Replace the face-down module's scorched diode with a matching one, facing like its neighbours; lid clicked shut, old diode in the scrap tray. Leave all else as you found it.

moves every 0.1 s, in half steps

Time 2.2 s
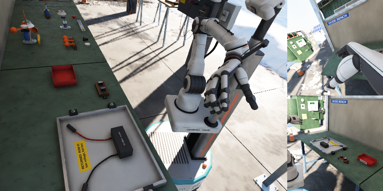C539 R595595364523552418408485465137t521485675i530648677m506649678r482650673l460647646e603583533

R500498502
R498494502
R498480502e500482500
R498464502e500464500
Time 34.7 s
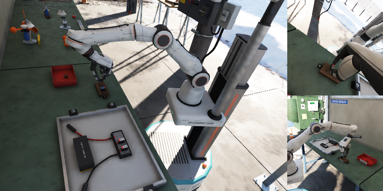C539 R463661482498600503589500546010t519542676i523583678m509562590r486559580l469559573e538586475

R523482446520456514500
R527488438524450520500
R527490438522448522500
R531490438520446524500
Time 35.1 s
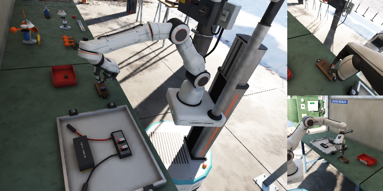C539 R467658470482597516566501575011t521542676i523583678m509564589r486560579l469559573e554573466

R531490442518448526500
R531488442514448526500
R529490444510448526500
R531490444506444526500
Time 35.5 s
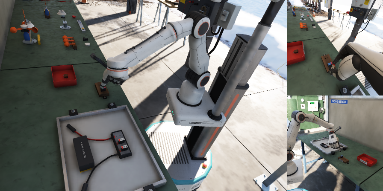C539 R472657458456589515532500595011t521542676i523583678m509564589r486560579l469559573e573562465

R531492444502444524500
R529492444500442518500
R527492444498440514500
R525492446496440508500
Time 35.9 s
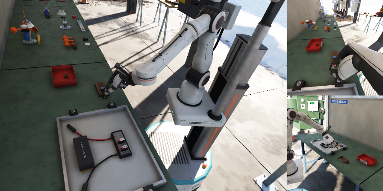C539 R476655445442582496494500600011t521542676i523583678m509564589r486560579l469559573e591556473

R523494446498440504500
R521496442500438498500
R519496442502438494500
R515496444504440490500
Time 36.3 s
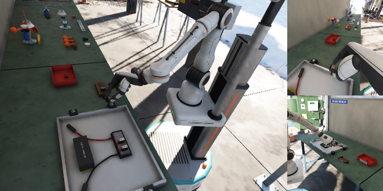C539 R482655431449581471451500587011t521542676i523583678m509564589r486560579l469559573e602554482

R513498444510440488500
R513498442514442486500
R511498442518444486500
R509498440524444486500
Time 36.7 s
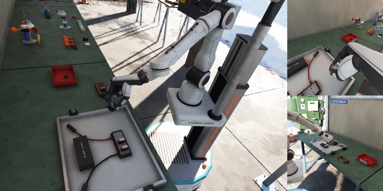C539 R487656415475589461415500553011t521542676i523583678m509564589r486560579l469559573e604554484

R511502440526444488500
R513502438528446490500
R513502440530446492500
R513502438530446496500
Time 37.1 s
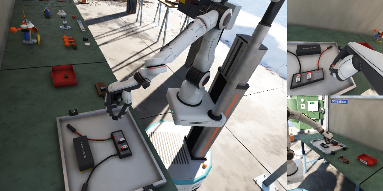C539 R491657402496597476401500515011t521542676i523583678m509564589r486560579l469559573e598554479

R515504440528448500500
R517504446524454502500
R515504452520460502500
R512516464516470502500
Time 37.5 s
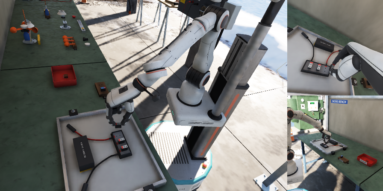C539 R495659391500600495402499480011t521542676i523583678m509564589r486560579l469559573e593556472

R506530478510480502500
R502536492504490502500
R500530500
R502518504
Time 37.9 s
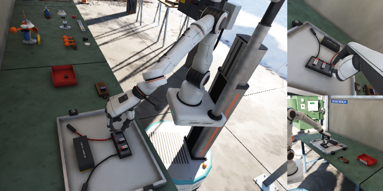C539 R496665388499600501404500471011t521542676i523583678m509564589r486560579l469559573e590557469

R500504504498500500500
hold
hold
hold
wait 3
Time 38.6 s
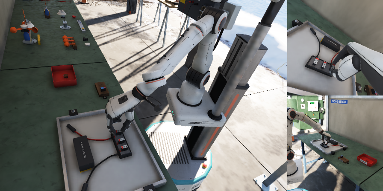C539 R496666388499600500404500471011t521542676i523583678m509564589r486560579l469559573e590557469

R500496502
hold
hold
hold
R502502504498492502500
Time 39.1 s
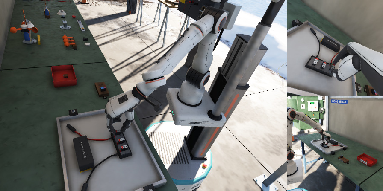C539 R496666388499600500404500471011t521542676i523583678m509564589r486560579l469559573e590557469

R504506506498484502500
R504506508498488502500
R502506504
R502508502
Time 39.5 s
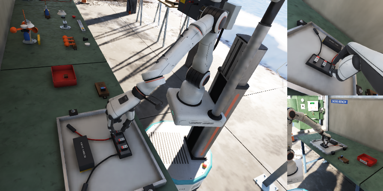C539 R496668389498600499407498464011t521542676i523583678m509564589r486560579l469559573e591556470

R502510502
hold
hold
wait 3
R502508504
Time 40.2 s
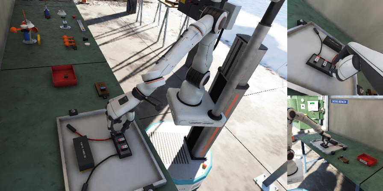C539 R496668388498600499407498464011t521542676i523583678m509564589r486560579l469559573e590556470

R502512504
R500514504t509548480
R500516504
R502516504
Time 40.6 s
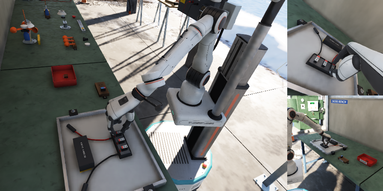C539 R496669388498600498407497464011t522542676i523583678m509564589r486560579l469559573e590557469

hold
hold
R502520504
R502524504
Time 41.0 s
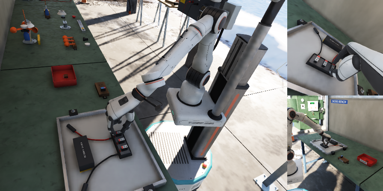C539 R496669388498600498407497464011t522542676i523583678m509564589r486560579l469559573e590557469

R502528504t506548479
R502530504
R502526504
hold
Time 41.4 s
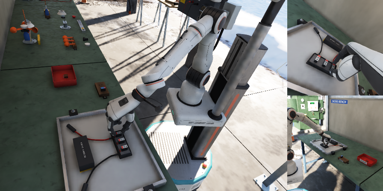C539 R496670388498600498407497464011t521542676i523583678m509564589r486560579l469559573e589557469

hold
R500518504
R502510504
R502504504
R502498504
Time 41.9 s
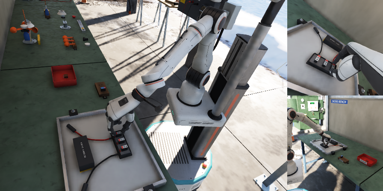C539 R496670388498600499407498464011t521542676i523584678m509564589r486560579l469559573e590557469

R500496504
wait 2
Rt504537487i506464484
Rt501513497i502487496
Rt500499500i500501500
Rt500499500i499501500
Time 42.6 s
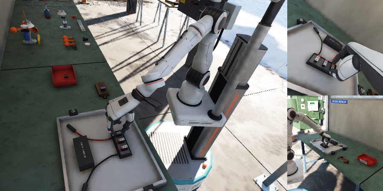C539 R496670388498600499407498464013t521540676i523585678m509564589r486560579l469559573e590557469

Rt500499500i499502500
Rt500499499
Rt500496499i499507499m500499502r500499502l500499502
Rt500490500i499514499m500500503r501496504l501498505
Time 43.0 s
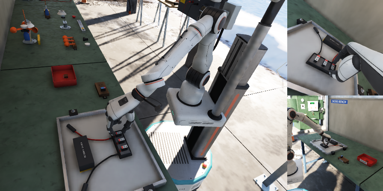C539 R496670389498600499407498464017t521538676i522588678m509563590r486560580l469559573e590557469

Rt500489501i499516500m500498510r500498508l500498504
Rt500494501i499510500m500499507r500499506l501498508
Rm499500509r500500504
Rt500501500m499500507r500500503l501499506
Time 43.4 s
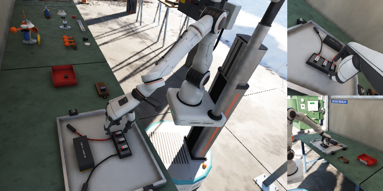C539 R496670389498600499407498464033t521529677i521603678m509562600r486557588l469556582e590557469

Rm500499505r500500503
Rm500500503r500500503
Rm500501502r500500503
Rr500500503
